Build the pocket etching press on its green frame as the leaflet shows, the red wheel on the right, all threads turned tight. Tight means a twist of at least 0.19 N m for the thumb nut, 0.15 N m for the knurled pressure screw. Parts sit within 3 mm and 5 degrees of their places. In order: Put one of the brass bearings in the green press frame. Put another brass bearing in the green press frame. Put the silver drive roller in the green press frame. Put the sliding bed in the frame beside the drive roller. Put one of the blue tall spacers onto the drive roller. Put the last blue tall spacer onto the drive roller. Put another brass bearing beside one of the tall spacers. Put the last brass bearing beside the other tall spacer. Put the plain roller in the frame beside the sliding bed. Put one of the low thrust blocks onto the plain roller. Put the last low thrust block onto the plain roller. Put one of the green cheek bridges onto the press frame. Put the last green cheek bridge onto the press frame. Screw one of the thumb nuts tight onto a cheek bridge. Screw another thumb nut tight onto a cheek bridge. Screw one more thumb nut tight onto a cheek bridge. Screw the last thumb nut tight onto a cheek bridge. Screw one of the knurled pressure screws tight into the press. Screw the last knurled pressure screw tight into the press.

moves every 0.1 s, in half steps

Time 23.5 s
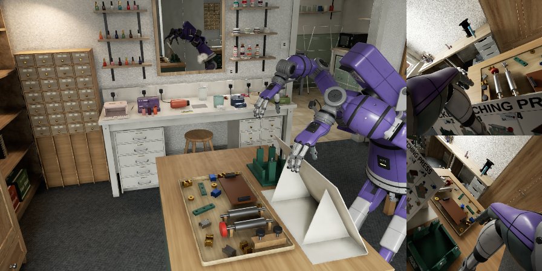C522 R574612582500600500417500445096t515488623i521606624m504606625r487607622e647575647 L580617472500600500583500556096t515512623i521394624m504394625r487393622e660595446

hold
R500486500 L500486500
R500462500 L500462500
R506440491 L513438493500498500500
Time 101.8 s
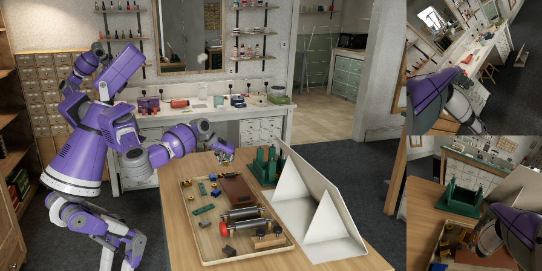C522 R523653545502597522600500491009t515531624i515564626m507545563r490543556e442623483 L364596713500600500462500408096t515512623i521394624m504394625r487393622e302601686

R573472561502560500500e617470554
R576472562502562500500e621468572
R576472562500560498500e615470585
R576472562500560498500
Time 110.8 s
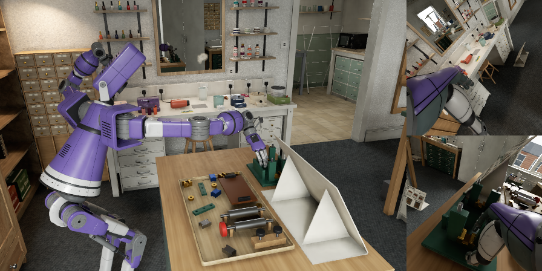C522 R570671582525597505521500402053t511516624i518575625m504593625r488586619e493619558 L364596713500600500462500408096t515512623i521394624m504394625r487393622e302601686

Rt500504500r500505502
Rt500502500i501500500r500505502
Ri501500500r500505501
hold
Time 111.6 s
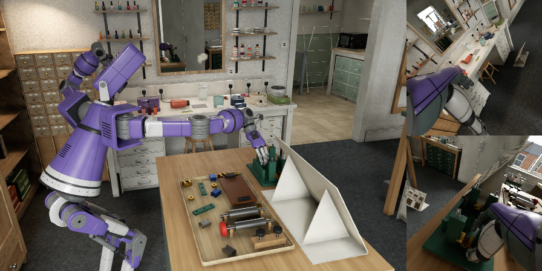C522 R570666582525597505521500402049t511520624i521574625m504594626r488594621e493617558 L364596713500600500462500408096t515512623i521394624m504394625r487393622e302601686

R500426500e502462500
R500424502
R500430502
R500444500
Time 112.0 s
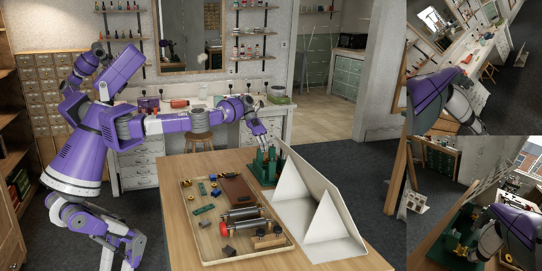C522 R570650582526597505521500402049t511520624i521574625m504594626r488594621e493610558 L364596713500600500462500408096t515512623i521394624m504394625r487393622e302601686

R500462498
R502480500
hold
hold
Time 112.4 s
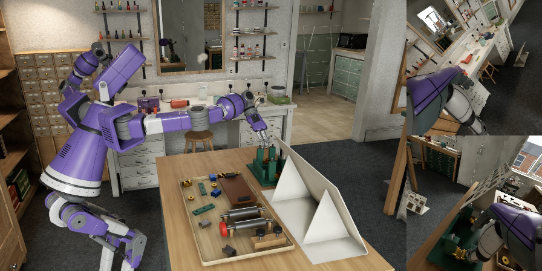C522 R570646582526597505521500402049t511520624i521574625m504594626r488594621e493608559 L364596713500600500462500408096t515512623i521394624m504394625r487393622e302601686

hold
R480494500
R455486499
R432490495
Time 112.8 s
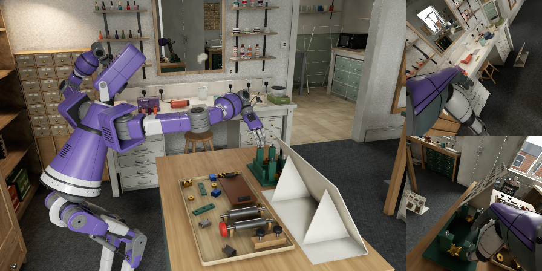C522 R564644582526596505521499402049t511520624i521574625m504594626r488594621e493608553 L364596713500600500462500408096t515512623i521394624m504394625r487393622e302601686

R420500496
R430510496e494496450 Le500500500
R449512498e495490466
R473508499e499492484
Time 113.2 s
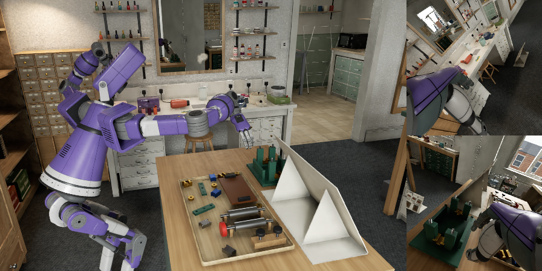C522 R551646582526596505521499402049t511520624i521574625m504594626r488594621e492608542 L364596713500600500462500408096t515512623i521394624m504394625r487393622e302601686

Re499498496
hold
R500500500
hold
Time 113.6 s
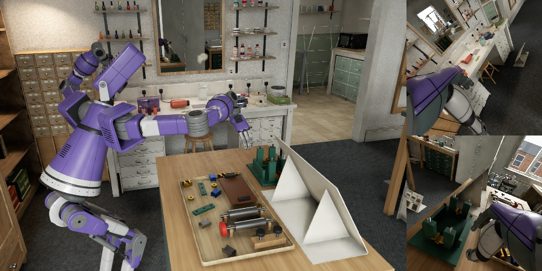C522 R550646581526597505521500402049t511520624i521574625m504594626r488594621e492607542 L364596713500600500462500408096t515512623i521394624m504394625r487393622e302601686

B497496496
B491489490
B484482483
B478477477
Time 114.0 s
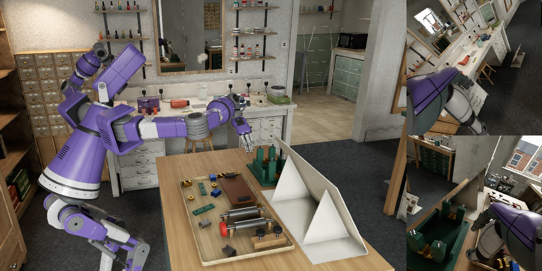C522 R551646572526597504518499402049t511520624i521574625m504594626r488594621e492607533 L369597708500600500459500409096t515512623i521394624m504394625r487393622e306601682

R499500496 B474472472
B472469470
B470467468
B471468469
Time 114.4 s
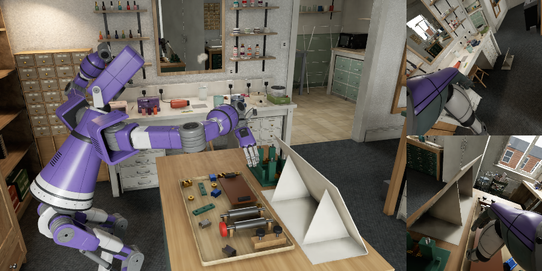C522 R551646532526597502508500400049t511520624i521574625m504594626r488594621e488607504 L384596687500600500450500413096t515512623i521394624m504394625r487393622e317601670

B474472472
B478476476
B483482482
B489488488
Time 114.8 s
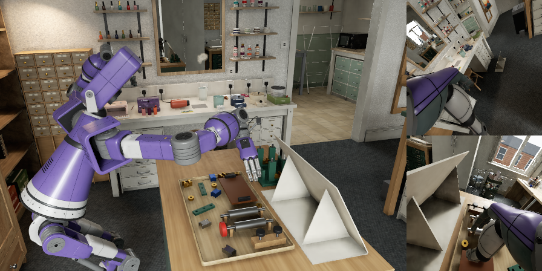C522 R549646509526597500502500400049t511520624i521574625m504594626r488594621e484607481 L391596673500600500445500416096t515512623i521394624m504394625r487393622e325601658

hold
hold
hold
hold
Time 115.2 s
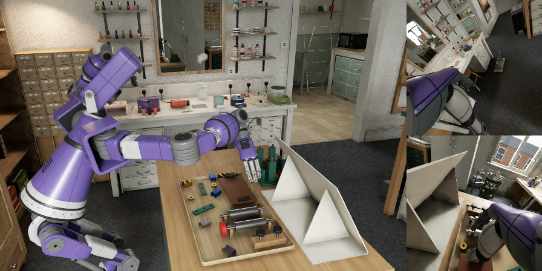C522 R548646507526597500501499400049t511520624i521574625m504594626r488594621e483607479 L392597672500600500444500417096t515512623i521394624m504394625r487393622e326601657

hold
hold
hold
hold
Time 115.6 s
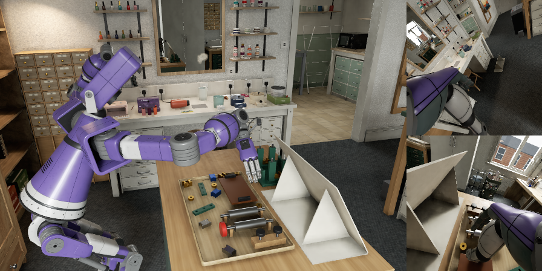C522 R548646506526597500501500400049t511520624i521574625m504594626r488594621e483607479 L392596672500600500444500417096t515512623i521394624m504394625r487393622e326601657

Rt500499500i500502501
Rt501493501i501510502m500502500r500492500
Rt502483502i502517502m501506500r500468491
Rt503475500i502525499m502510500r501450468
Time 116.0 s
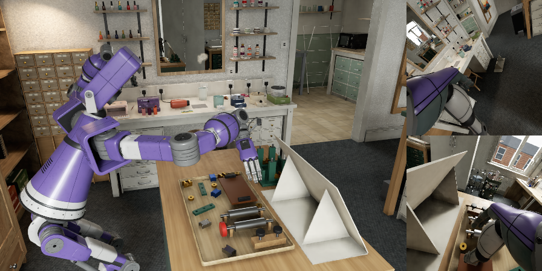C522 R548646506526597500501500400071t512508626i522588627m505598626r488570616e483607478 L392596671500600500444500417096t515512623i521394624m504394625r487393622e326601657

Rt503476498i502521497m502510500r502460452
Rr502483460
Rt501493498r501497479
Rr500500492
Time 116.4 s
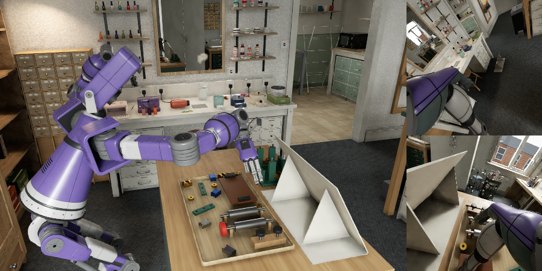C522 R548646506526597500501500400096t515488623i524605624m506606626r490541569e483607478 L392596671500600500444500417096t515512623i521394624m504394625r487393622e326601657

Ri500501500r500499496
hold
hold
hold
R501500496500488500500t500510501i500495501m500495499
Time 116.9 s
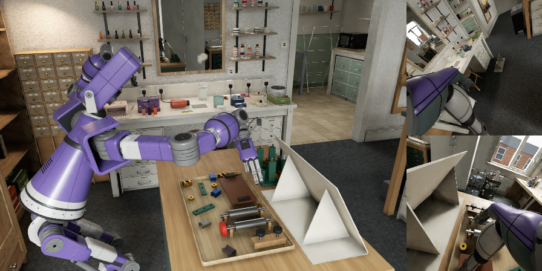C522 R548646506526597500501500400096t515488623i524606624m506606626r490540566e483607478 L392596671500600500444500417096t515512623i521394624m504394625r487393622e326601657

R500502490498472502500t500516501i500489501m500489499
R501502484496460503500t500515501i500488501m500489500
R502502481496450503500t500513500i500488500m500487500
R502502481499444504500t500513500i500489500m500488500
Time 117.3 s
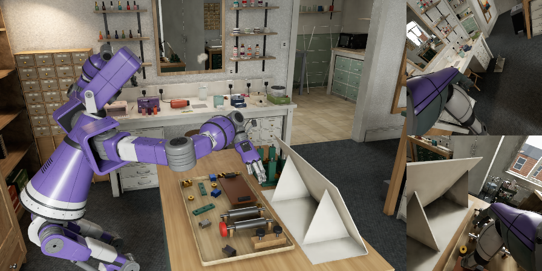C522 R549647503523597505529498404072t515506624i524592626m506592625r490540566e479609470 L392596671500600500444500417096t515512623i521394624m504394625r487393622e326601657

R502502479499442504500t500514500i500489500m500488500
R502502479496444503500t500506500i500489500m500488500
R502502479496444503500t500503500i500490500m500494500
R502502481496444503500t500502500i500495500m500495500
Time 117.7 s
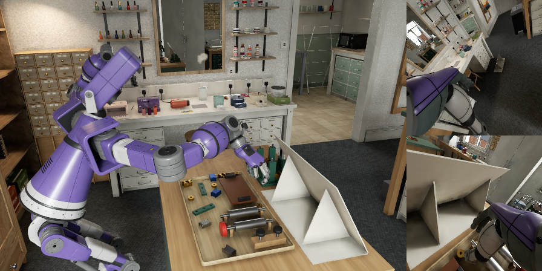C522 R549647500518598511562497422047t515517624i524579626m506579625r490540566e472611458 L392596671500600500444500417096t515512623i521394624m504394625r487393622e326601657

R502504481498442502500i500497500m500497500
R502504481498442502500t501506499i500496499m500496499
R502502479496444503500t500501500i500499500m500498500
R500504480496444503500t500505500i500497500m500497500
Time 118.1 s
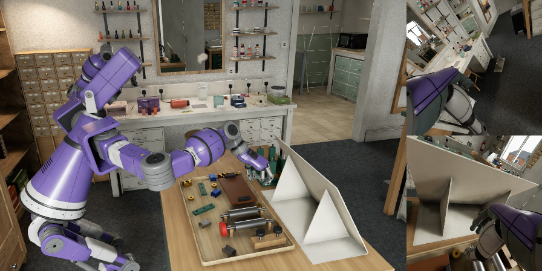C522 R549648495509599514592498460038t515521624i524573625m506574625r490540566e464613450 L392596671500600500444500417096t515512623i521394624m504394625r487393622e326601657

R500504482496442501500t500498500i500501500m500500501
R500504480496442501500t500498500
R500504480496444501500i500502500
R500504478496442501500m500501500
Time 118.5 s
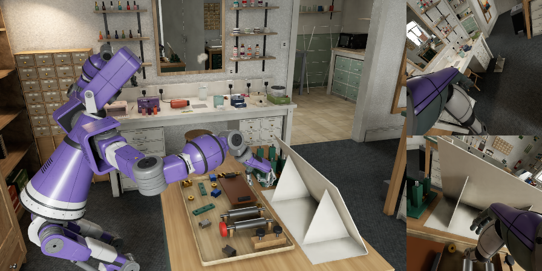C522 R549649491501599513600498502039t515520624i524574625m506574626r490540566e459614446 L392596671500600500444500417096t515512623i521394624m504394625r487393622e326601657

R498504480496442501500
R498504478496444499500
R498506478496442499500
R496506478496442499500
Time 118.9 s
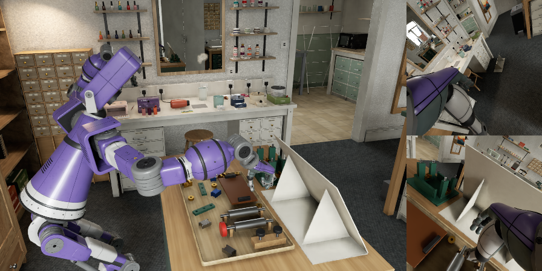C522 R548650486496599510590499543040t515519624i524574625m506574626r490540566e459613446 L392596671500600500444500417096t515512623i521394624m504394625r487393622e326601657

R494506479495442497500
R491506477495444497500
R489508476495442497500
R489508474497440496500
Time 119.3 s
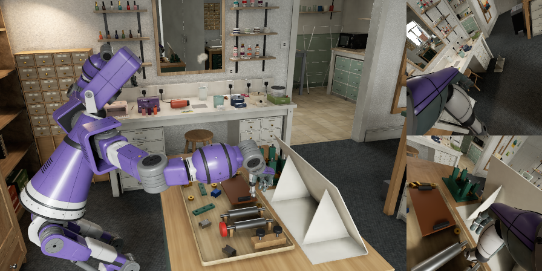C522 R546651481495600505564499577040t515519624i524574625m506574626r490540566e463613449 L392596671500600500444500417096t515512623i521394624m504394625r487393622e326601657

R487508474497442496500
R482508471497442496500e529490531 Le500500498
R480510469497442496500e529490533
R474510464497442495500e529494531
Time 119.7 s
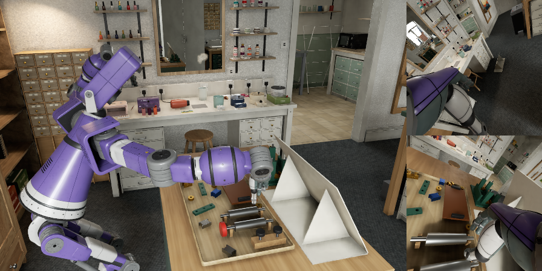C522 R542653475497600502525499597040t515519624i524574625m506574626r490540566e469611455 L392596671500600500444500417096t515512623i521394624m504394625r487393622e326601657

R467516460497444496500e521498524
R456522456497446496500e510502510
R452530455497452496500e497506495
R462538465498468498500
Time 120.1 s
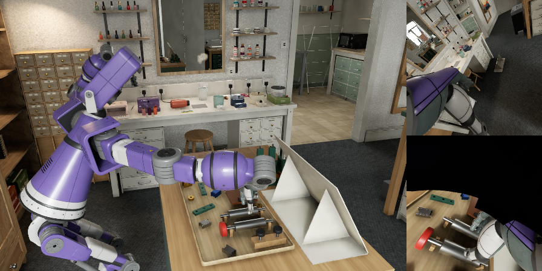C522 R535657467500600500490500599040t515519624i524574625m506574626r490540566e471612457 L392596671500600500444500417096t515512623i521394624m504394625r487393622e326601657

R480538482500484500500
R493524493500494500500
hold
R500500500
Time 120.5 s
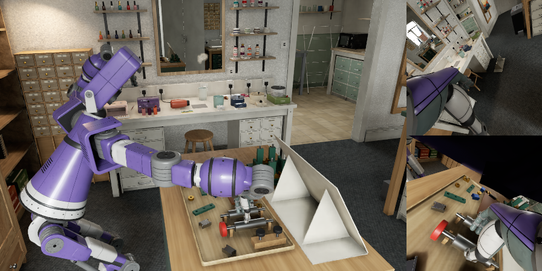C522 R531663463501600500478500598040t515519624i524574625m506574626r490540566e470613456 L392596671500600500444500417096t515512623i521394624m504394625r487393622e326601657

hold
R500502500
R502516500
R502532500498498502500
R502538502
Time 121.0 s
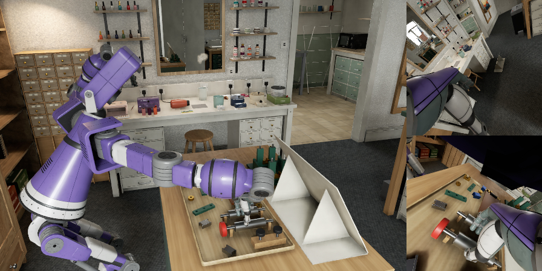C522 R531666463500600500478500597040t515519624i524574625m506574626r490540566e471614458 L392596671500600500444500417096t515512623i521394624m504394625r487393622e326601657

R500536500500500500500
R500532500
R500526498
R500516500
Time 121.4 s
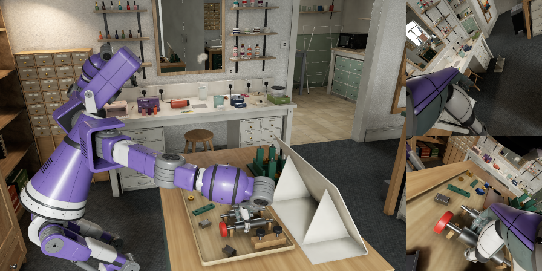C522 R531673463500600500478500597040t515519624i524574625m506574626r490540566e472617459 L392596671500600500444500417096t515512623i521394624m504394625r487393622e326601657

hold
hold
hold
Rt500505500i500495500m500495500
hold
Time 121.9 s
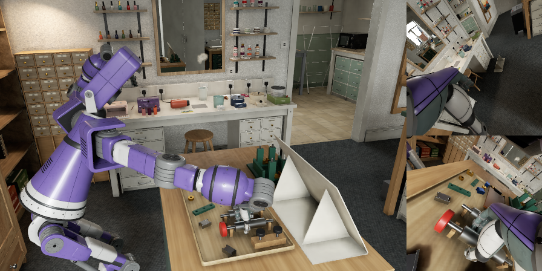C522 R531674463500600500478500597035t515522624i524571625m506572626r490540566e472617459 L392596671500600500444500417096t515512623i521394624m504394625r487393622e326601657

Ri500495500m500494500
Rt500504500i500495500m500494500
Ri500495500m500494500
Rt500499500i500499500m500499499
Rt501516496i499492498m500492496r500500499
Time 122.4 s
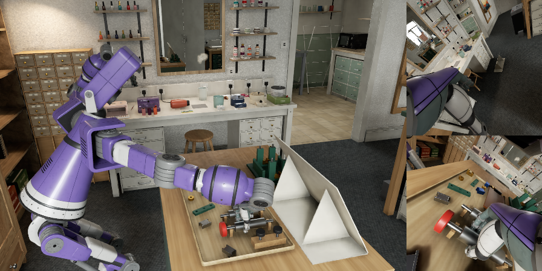C522 R531674463500600500478500597029t515524624i524568626m506567626r490540566e472617459 L392596672500600500444500417096t515512623i521394624m504394625r487393622e326601657

Rt503532488i498485495m499484493r500500497
Rt505542481i497479492m499479490
Ri497479492m499479490r500500497
Rt505540481i497477492m499477490r500500497
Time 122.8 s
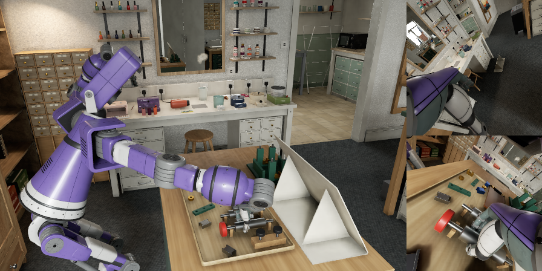C522 R531674463500600500478500597025t515527624i523567625m506567625r490540563e472617459 L392596671500600500444500417096t515512623i521394624m504394625r487393622e326601657

hold
Rr500501497
hold
Rr500501497
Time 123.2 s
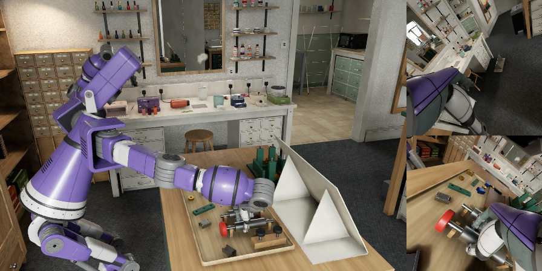C522 R531674463500600500478500597024t515527624i523566625m505566625r490541559e472617459 L392596671500600500444500417096t515512623i521394624m504394625r487393622e326601657

hold
hold
R502498502r500501499
hold
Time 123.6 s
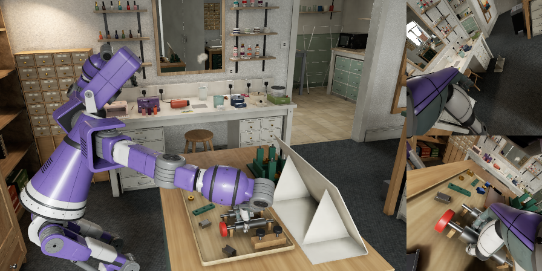C522 R532674463500600500477500597024t515527624i523566625m505566625r490542557e472617459 L392596671500600500444500417096t515512623i521394624m504394625r487393622e326601657

hold
hold
R500482500
R500464500
R500448500
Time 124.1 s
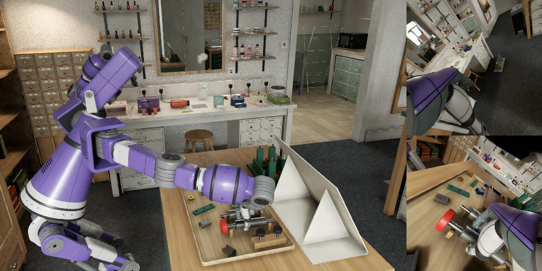C522 R532671463500600500477500597025t515527624i523566626m505566626r490542556e472616459 L393596671500600500444500417096t515512623i521394624m504394625r487393622e326601657

R498436500
R498446502
R498462502
R500480502
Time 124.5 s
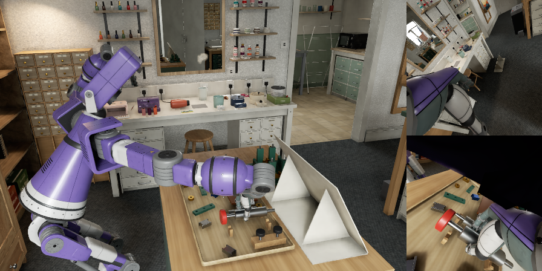C522 R532661463500600500478500597025t516527624i523567626m505566626r490542556e471613458 L392596671500600500444500417096t515512623i521394624m504394625r487393622e326601657

hold
hold
Rt503541480i498477491r500501499
hold
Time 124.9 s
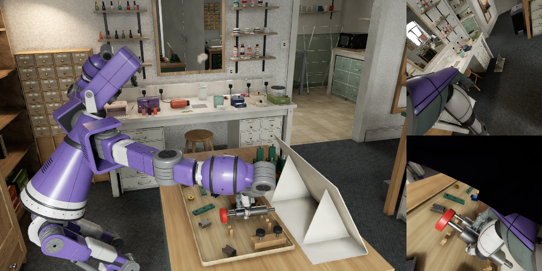C522 R532660463500600500478500597025t515527624i523566626m505566626r490543556e471613458 L392596671500600500444500417096t515512623i521394624m504394625r487393622e326601657

hold
R498496500
hold
R498496500
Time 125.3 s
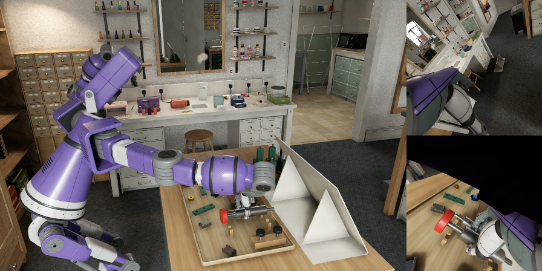C522 R532661463500600500478500597025t514527624i524566625m505566626r490543555e471613458 L392596671500600500444500417096t515512623i521394624m504394625r487393622e326601657

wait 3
B500501500
B501503499
B501506497
B502510496
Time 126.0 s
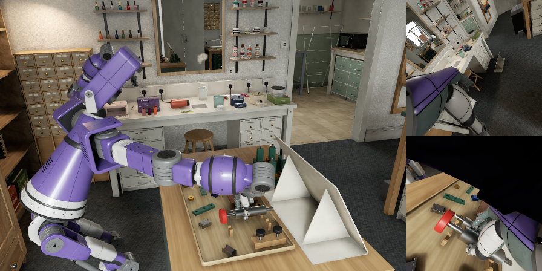C522 R531661463500600500478500598025t514527624i524566625m505566626r490543555e470613458 L392596672500600500444500417096t515512623i521394624m504394625r487393622e326601659

B503513495
B503517493
B504520492
B504522491
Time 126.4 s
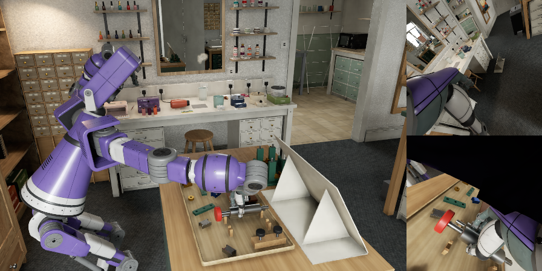C522 R526661467500600500480500598025t514527624i524566625m505566626r490543555e466613463 L392596678500600500442500418096t515512623i521394624m504394625r487393622e325601666

B505524490
B505527489
Rt506541480 B506530488
B507532487
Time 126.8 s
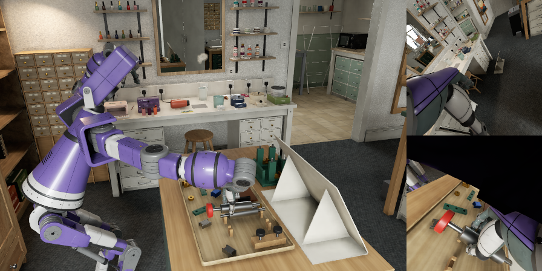C522 R520661471500600500483500599025t514527624i524566625m505566626r490543555e458613470 L392596686500600500440500420096t515512623i521394624m504394625r487393622e324601678

B507533486
B507535485
B507536485
B508537484
